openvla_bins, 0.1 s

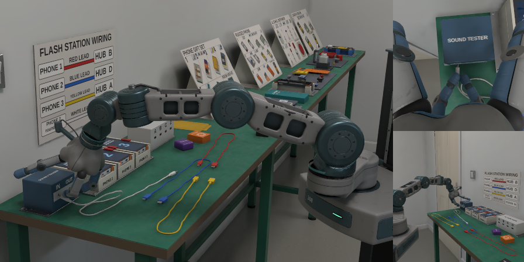R -324 149 1479, -45 77 45, 87 26 43, 125, tips 0 -126 136, 128 0 134, 0 18 157, -9 0 153. Base. Camera 645, 3 -96 -29

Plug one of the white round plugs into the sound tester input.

128 128 128 128 128 128 199 128 128 128 128 128 128 128 128 128 128 128 128 128 128 128
